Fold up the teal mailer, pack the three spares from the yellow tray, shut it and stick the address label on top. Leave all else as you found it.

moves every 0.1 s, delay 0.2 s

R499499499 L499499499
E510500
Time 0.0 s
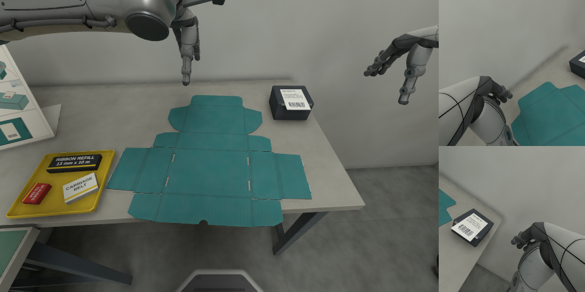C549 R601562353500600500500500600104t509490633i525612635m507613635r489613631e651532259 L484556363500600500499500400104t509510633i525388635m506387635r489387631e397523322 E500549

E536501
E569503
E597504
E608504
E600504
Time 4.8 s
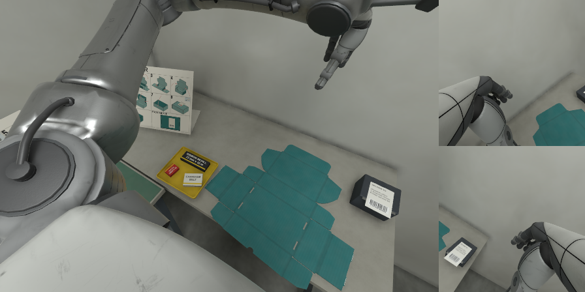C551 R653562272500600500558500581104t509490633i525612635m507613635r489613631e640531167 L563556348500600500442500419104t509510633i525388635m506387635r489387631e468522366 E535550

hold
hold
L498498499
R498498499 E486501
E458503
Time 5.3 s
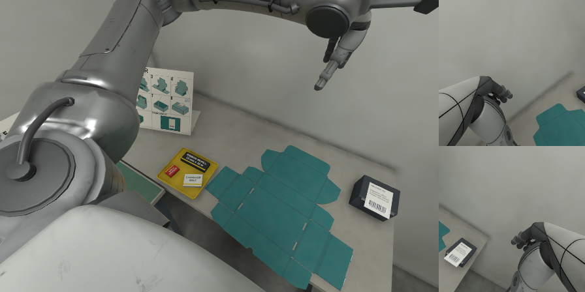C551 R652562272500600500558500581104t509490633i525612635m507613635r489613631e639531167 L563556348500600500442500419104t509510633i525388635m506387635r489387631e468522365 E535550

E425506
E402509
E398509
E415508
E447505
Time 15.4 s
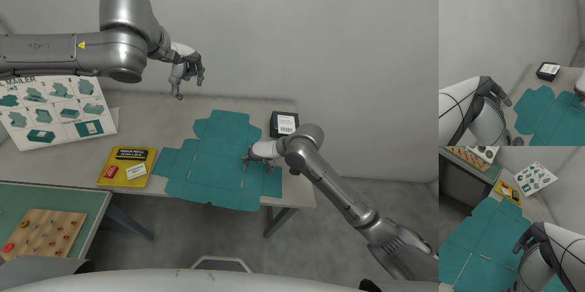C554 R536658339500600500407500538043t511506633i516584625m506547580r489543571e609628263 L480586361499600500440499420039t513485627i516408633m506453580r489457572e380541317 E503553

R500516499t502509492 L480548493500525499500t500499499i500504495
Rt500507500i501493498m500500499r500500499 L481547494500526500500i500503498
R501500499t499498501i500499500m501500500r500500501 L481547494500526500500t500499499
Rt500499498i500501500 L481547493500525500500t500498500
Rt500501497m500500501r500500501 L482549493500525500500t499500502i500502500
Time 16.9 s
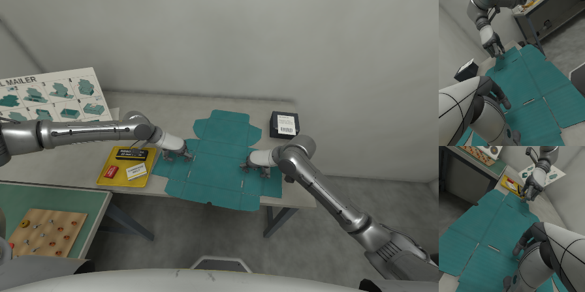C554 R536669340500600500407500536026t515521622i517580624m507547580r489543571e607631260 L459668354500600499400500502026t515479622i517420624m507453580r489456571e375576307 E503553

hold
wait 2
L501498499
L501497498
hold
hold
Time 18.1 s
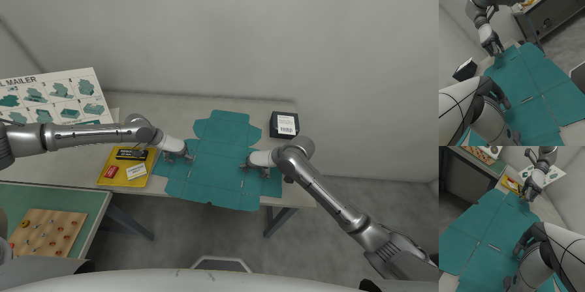C554 R536671340500600500407500536027t515521622i517580624m507547580r489543571e606631260 L459670355500600500400500502026t515479622i517419624m507453580r489456571e376578307 E503553

R501513500 L502513501
R501510500 L502509501
R501505500 L501505500
hold
hold
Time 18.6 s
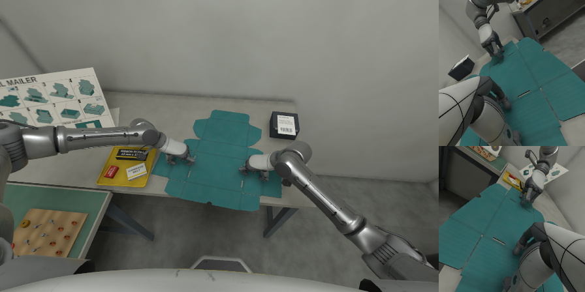C553 R536677341500600501407499536027t515521622i517580623m507547580r489543571e605632260 L460677356501600500400501503027t515479622i517420623m507453580r489456571e379582309 E503553

R502503500t500501501 L501503499
R504502501 L503502499500499501500
R509502504500498499500 L506502497500498501500
R513502506500496499500i499500501 L511501496500497500500t500498500
R517502507499496500500 L515501494500495500500i499497502
R519502507499496500500t500498501i499500502 L516501493500495500500i499496502
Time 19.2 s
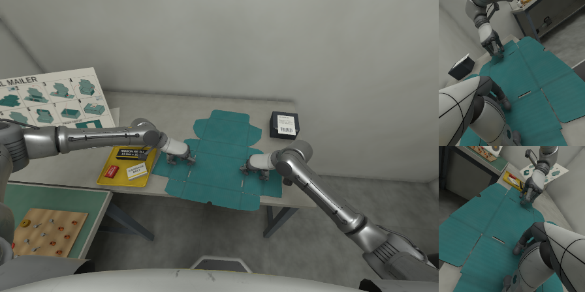C553 R537677342500600501406500535025t515522622i517580623m507547580r489543571e606631261 L462677356500600500400500501026t515480622i517422623m507453580r489456571e380582310 E503553

R519502508500495500500 L516501493500495500500t500498501
R519502508500495499500 L516501494500495500500
R517502507500496499500t500498500 L514501495501496500500t500500501i499494502
R514502505500497499500 L512502496501497500500
R510503503500498499500 L508502496500498500500i499494502
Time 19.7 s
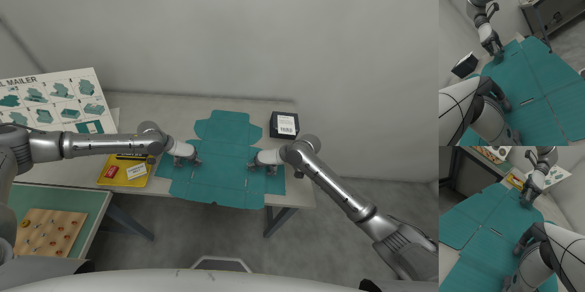C553 R546676346499600500404499527026t515522623i516581624m507547580r489543571e612626265 L469676354500600499400500492024t515478622i517422623m507453580r489456571e381585309 E503553

R506502502 L505501497500498500500t500500499i499494501
R504496500499499499500t500501500i500499500 L503496497500499500500
R503490497 L501490496
R502486484501499502500e507501488 L496485485500502498500i500501500
R502486468501497505500e512502474 L491485469500504495500i501504499
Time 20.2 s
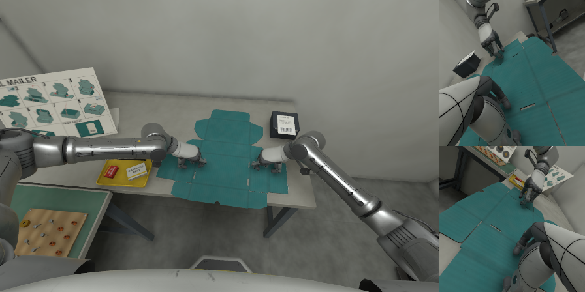C554 R550676348500600500403500523027t515521622i516581624m507547580r489543571e614624267 L473676352500600500401500489027t515479622i516417624m507453580r489456571e382587308 E503553

R503490453501495507500 L488490456501506493500
R503495449501495507500 L486495452501506492500e476488478
R502499457501496506500 L489499460500505493500i500501500e482490483
R502499470500497505500 L492500472499504495500
R502500484499498503500 L496500485
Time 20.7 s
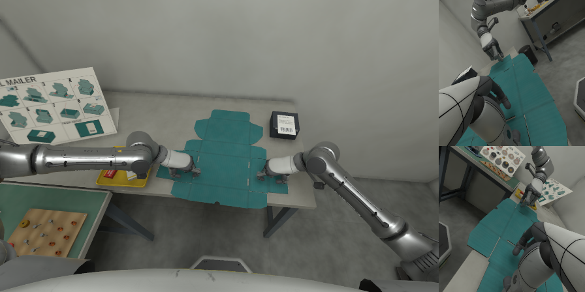C553 R550670330491600502402491517026t515521622i517580624m507547580r489543571e621623251 L468670336509600501401509496026t515479622i517419623m507453580r489456571e370582299 E503553

hold
R500500499
hold
hold
hold
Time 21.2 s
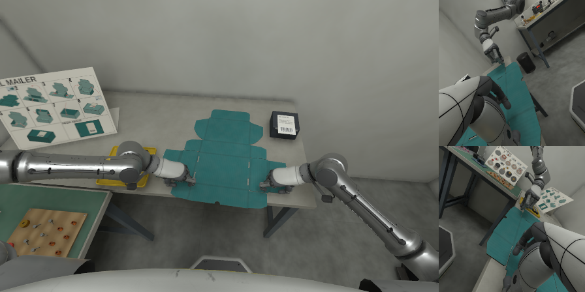C554 R551670322486599502402486514026t515521622i517580624m507547580r489543571e623623244 L466670328514599500401514500026t515479622i517420624m507453580r489456571e367580295 E503553

L500500498
hold
hold
hold
L489501502501504500500
L478504504501507500500
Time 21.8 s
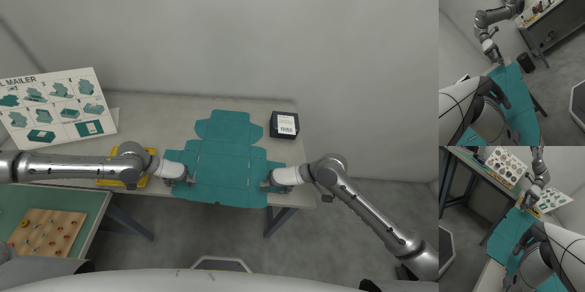C554 R551670322486599502402486514026t515521622i517580624m507547580r489543571e623623244 L466670328514599500401514500026t515479622i517420624m507453580r489456571e367580295 E503553

L481508503500505500500
L490511501
L499511499
L505509498
L509505498500498500500
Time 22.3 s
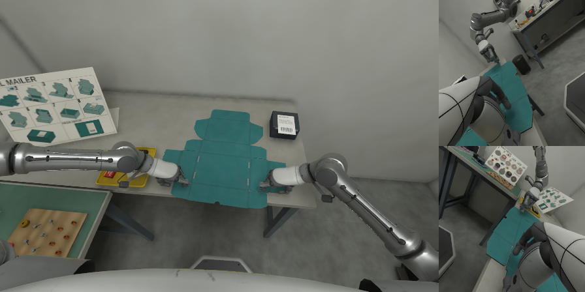C554 R551670322486599502402486514026t515521622i517580624m507547580r489543571e624623244 L459674329514599499401514507026t515479622i517420624m507453580r489456571e367576297 E503553

L512501497500497500500
L514500496500497500500t500500501
L514500496
L513500497501498500500
L511500497501497500500
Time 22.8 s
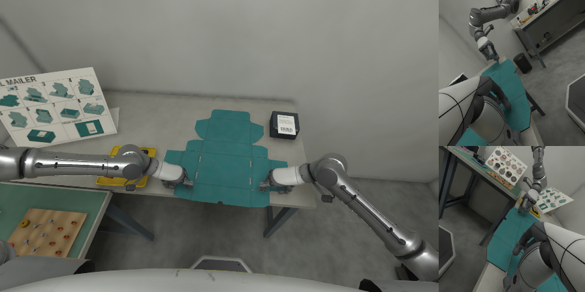C553 R551670322486599502402486514026t515521622i517580624m507547580r489543571e623623244 L463676329514599499401514503026t515479622i517420624m507453580r489456571e369580298 E503553

hold
R500500499 L499500499
R500505499501500500500 L495499500
R500510499 L494499500
R500507499 L496499499
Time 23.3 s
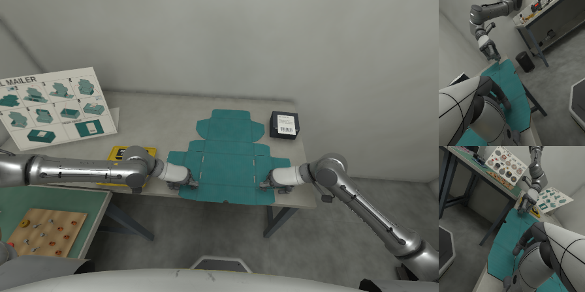C553 R551670322486599502402486514026t515521622i517580624m507547580r489543571e623623244 L467676328514599500401514500026t515478622i517420624m507453580r489456571e369584296 E503553

R500502499
hold
hold
R500504498 L499501499
R500508498 L498503498499501500500
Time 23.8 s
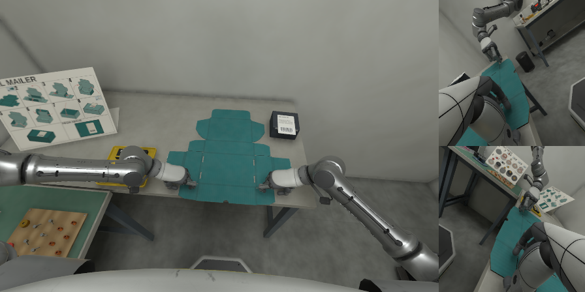C553 R551673322486599502402486514026t515521622i517580624m507547580r489543571e623623243 L465676328514599500401514500026t515478622i517420624m507453580r489456571e368583296 E503553

R500508498 Lt500501501
R500506499 L499502498t500503501
R500504499
Lt499504501
Rt500499501
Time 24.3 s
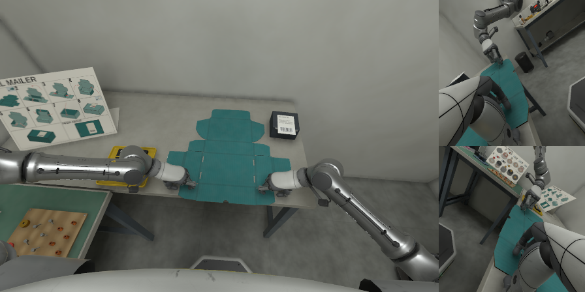C553 R551676322487599502402486514025t515522621i517580624m507547580r489543571e622624243 L465676328514599500401514501024t515477622i517420624m507453580r489456571e369582297 E503553

hold
R498502499 Lt499505502
R497501499t499498502 L502501499
R495500499 L505500498
R493500499 L506500498t499505502
R493501499 L507501499500500499500
R494501499t500501501 L506502499t500500501
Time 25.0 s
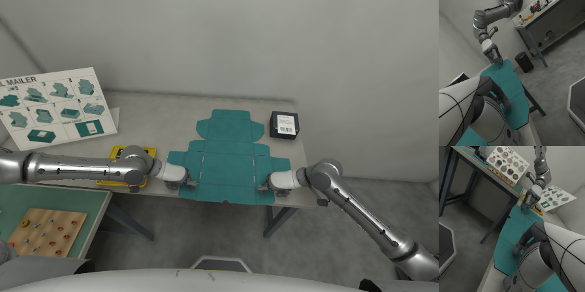C553 R550676322487599502402487514027t515520622i517580624m507547580r489543571e622624244 L466676328513599499401513501027t515480622i517420624m507453580r489456571e369582297 E503553

R495501499500500502500 L504502498500500499500
R498500499500500506500 L502501497500500495500t500498501e501495504
R500498499501500510500 L500499498500500490500t501497501e500489506
R501497499502500511500t500502501 L498498498500500489500t501496500
R501496499502500510500 L499497498500500490500t501495500e497501496
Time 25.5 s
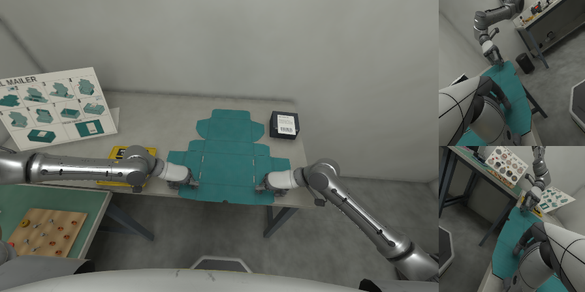C553 R548676322484599502402484514028t515520622i517580624m507547580r489543571e621625243 L468676328516599500401516501031t514483623i517420624m507453580r489456571e370582298 E503553

R501494499501500510500t500503500 L500495498500500490500t501495500
R501492499501500509500t501504500 L500492499500500490500
R500491499501500507500t501505499 L500490499500500493500t501494499
R499490498t501506499 L502489498500500496500t501494499e498502495
R497489499500500502500 L503489498t501493499e500496502
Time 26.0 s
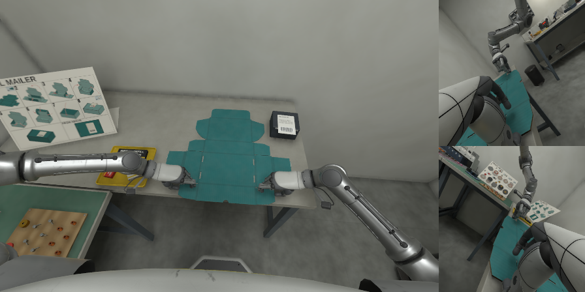C554 R548673322466594505407466513029t514518624i517580624m507547580r489543571e622624239 L468673328534594500406534501029t514482623i517420624m507453580r489456571e367584293 E503553

R496488499t501507498 L505488499t501493499e500494504
R494487499 L507487499t501492499e501493506
R491486499500500501500t501507498 L509485498500500499500e501493506
R490486499500500503500t501508499 L511486498500500497500t502491499e501498503
R490488499501500504500 L510488498500500496500
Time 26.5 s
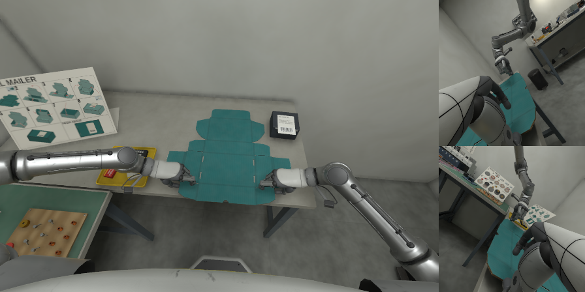C553 R547667322463593505408463513029t514519622i517580624m507547580r489543571e623624239 L469667328537593500407537501029t514482623i517420624m507453580r489456571e365581293 E503553

R496494499500500500500t501508500 L505494498500500500500t502491499
R502500501499500496500 L499500501499500504500t501492499
R505501512499500494500 L498500512500500506500
R506498525499500492500t500502500 L498498525500500508500t500499500
R508496537498500489500t499496501 L497497539500500511500t499505501e518481531
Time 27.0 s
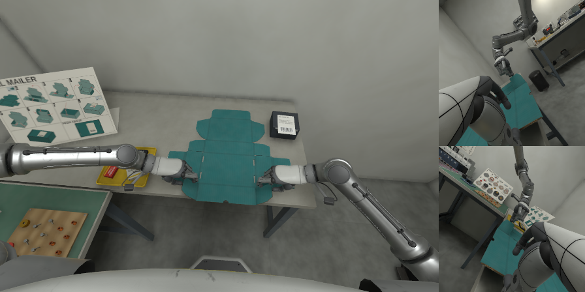C553 R545662322464593505408464513023t516525621i517580624m507547580r489543571e624623241 L471662328537593499407537501022t516474621i517420624m507453580r489456571e366577296 E503553

R510497547498500488500t499495501 L497497548500500513500t499506501e524482535
R510500551499500489500t499495500 L498500552500500511500t499505501e526492531
R509504552500500492500 L499504553501500508500
R507508552500500495500 L500509553501500505500
R506512551 L501513551
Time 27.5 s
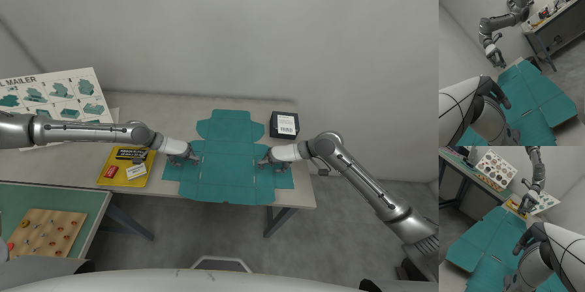C554 R550663343482598502403482514025t515522622i517580624m507547580r489543571e621619263 L469663349518598499402518501025t515478622i517420624m507453580r489456571e376570310 E503553

R505513547 L502513547e533523517
R505513541 L502513541e533521515
R503515526 L501515527e527518510
R501516511 L500517511e519515505
R500510502 L500510502
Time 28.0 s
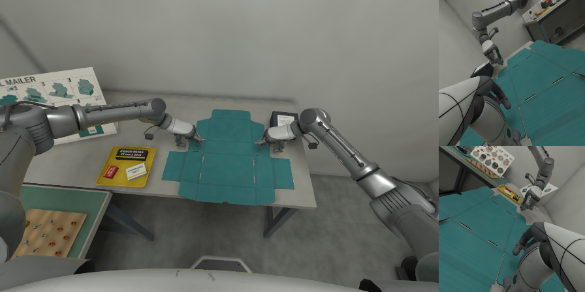C554 R554669370486599501402486514026t515521622i517580624m507547580r489543571e610614286 L470669377515599499401515501026t515478622i517420624m507453580r489456571e392580319 E503553

hold
R500500498
hold
hold
hold
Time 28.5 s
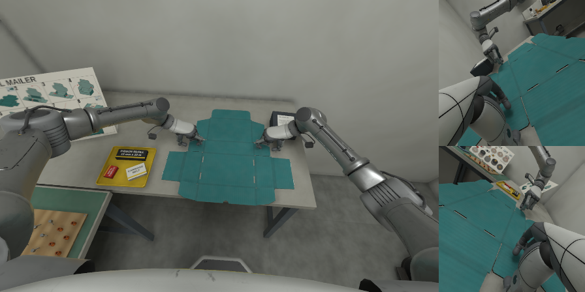C554 R554674374486599502402486514026t515521622i517580624m507547580r489543571e607615289 L470674380514599499401514501026t515478622i517420624m507453580r489456571e396584320 E503553

hold
L500498499
hold
hold
hold
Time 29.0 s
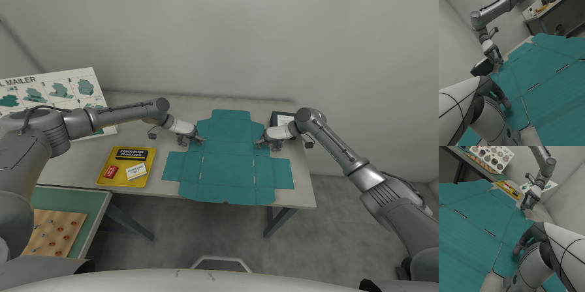C554 R554674374486599502402486514026t515521622i517580624m507547580r489543571e607615289 L470674380514599500401514501026t515478622i517420624m507453580r489456571e396584320 E503553

R499503499501501500500 L501504499
R497507499 L502508499
R495506499 L504506498
R494501499 L505501498
R495500499t500500501 L505501498
R496500499500500501500 L504500498500500499500
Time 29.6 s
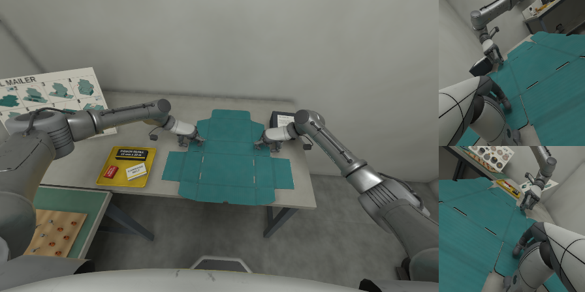C554 R553676374486599503402486515026t515521621i517580624m507547580r489543571e606616289 L470676380514599500401514501026t515478622i517420624m507453580r489456571e398586321 E503553

R498498499501500505500 L502499498500500495500
R500497499501500509500 L500498499500500491500
R501496499501500510500t500503500 L500496499500500489500
R501495499501500510500t501504500 L500495498500500490500
R501493499502500510500 L499493498500500490500t501497500
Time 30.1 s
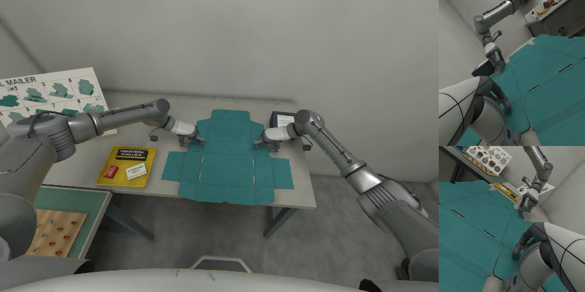C554 R552675374480598503403480515029t514519622i517580624m507547580r489543571e605616288 L472676380520598500402520501028t515481622i517420624m507453580r489456571e397588319 E503553

R501491499502500509500t501505500 L499491498500500491500t501496500
R500491498501500507500 L500490498500500493500t501495499
R499490498t501506499 L501490499500500496500
R497489499500499502500 L503489499500500498500t501494499
R496488499t501507499 L505487498t501494499e500494504
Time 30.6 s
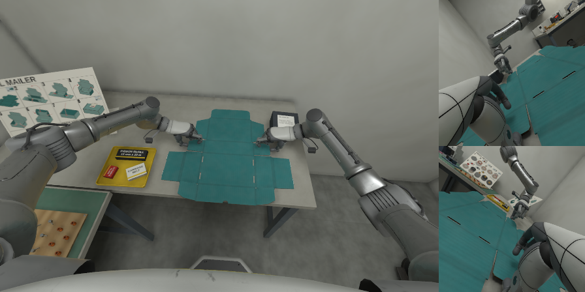C554 R552672374464593506408464514029t514519623i517580624m507547580r489543571e606618286 L472672380536593500407536501029t514482623i517420624m507453580r489456571e395593315 E503553

R493486499 L507486498e500492505
R491484500501500501500t501507499 L509485498500500499500t501493499e501494505
R490485500501500503500t501508499 L511485498500501497500e502498502
R490488499 L510487498500501496500t501493500e503501502
R495494499500500500500 L505494498500500500500t501493500
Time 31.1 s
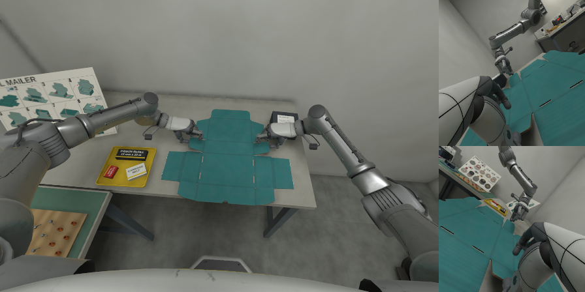C554 R550665374463593506408463514028t515519622i517580624m507547580r489543571e607617286 L473666380537593500407537501028t515481622i517420624m507453580r489456571e393590316 E503553

R503500497499500496500 L497499498500500504500
R512501491499499494500 L488500493500501507500t501495500
R520498483499498492500t500499500 L479498486500502509500t500500501
R528496475499497489500t499496500 L469495479501503511500t499504501
R533496469499496487500t499495501 L463496474501504512500t499505500e476474492
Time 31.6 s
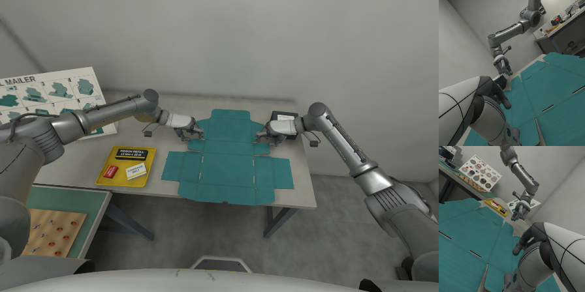C554 R550662372467594505407466513021t516526622i517580624m507547580r489543571e609616285 L473663379534594499406534502021t516474622i517420624m507453580r489456571e391586316 E503553

R532503463499496489500 L462503469500504511500e477478489
R529511461499497493500 L465511465500503508500e478488484
R523517461499499496500t500499500 L472517464e480498481
R516519465 L479519468
R509521477 L487520479
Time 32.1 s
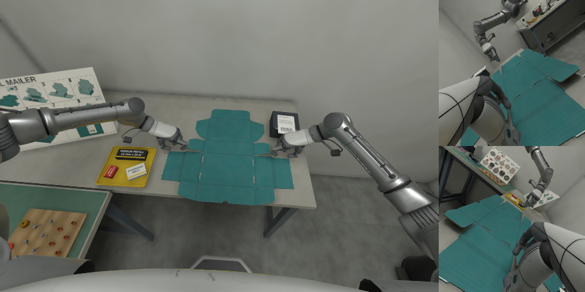C554 R567664355485599502401485508026t515522622i517580624m507547580r489543571e623613272 L453665364515599499401515508026t515479622i517420624m507453580r489456571e376575309 E503553

R504519490 L494518491
R501512497 L498512497
hold
hold
hold
